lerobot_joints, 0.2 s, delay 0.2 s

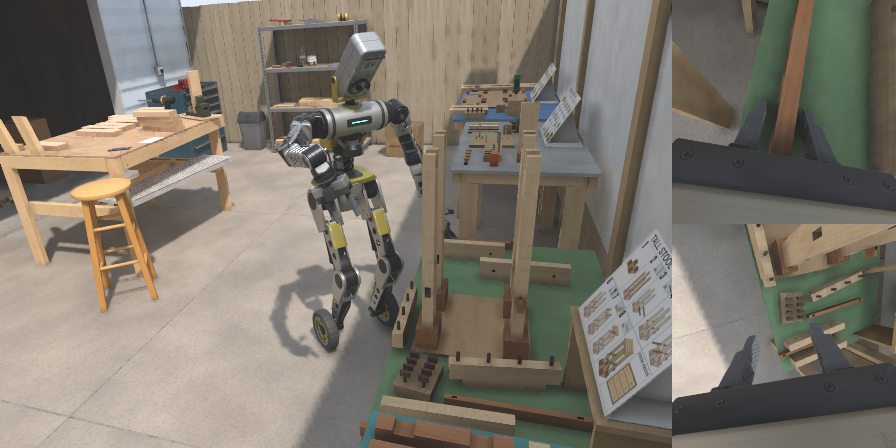R joints 83 36 -56 35 -97 91 -140, 623 -361 543, 21 35 -91, 65 65 40, 59. L joints -20 32 -29 45 100 27 -18, 151 504 22, 49 46 -74, 68 -73 0, 40. Torso joints 398. Base. Camera 1822 -1001 1107, -82 41 -40, 47 88 -7
{"right_j1.pos": 83.3, "right_j2.pos": 36.3, "right_j3.pos": -55.7, "right_j4.pos": 34.7, "right_j5.pos": -96.9, "right_j6.pos": 91.3, "right_j7.pos": -139.8, "right_grip.pos": 54, "left_j1.pos": -20.5, "left_j2.pos": 32.0, "left_j3.pos": -29.5, "left_j4.pos": 44.9, "left_j5.pos": 99.8, "left_j6.pos": 27.2, "left_j7.pos": -18.3, "left_grip.pos": 36, "t1.pos": 397.6, "forward.pos": 0.0, "left.pos": 0.0, "turn_left.pos": 0.0}

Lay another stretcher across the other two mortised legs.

{"right_j1.pos": 83.3, "right_j2.pos": 36.3, "right_j3.pos": -55.7, "right_j4.pos": 34.7, "right_j5.pos": -96.8, "right_j6.pos": 91.3, "right_j7.pos": -139.8, "right_grip.pos": 54, "left_j1.pos": -19.4, "left_j2.pos": 31.7, "left_j3.pos": -30.1, "left_j4.pos": 43.1, "left_j5.pos": 98.6, "left_j6.pos": 26.9, "left_j7.pos": -16.8, "left_grip.pos": 36, "t1.pos": 397.6, "forward.pos": 0.0, "left.pos": 0.0, "turn_left.pos": 0.0}
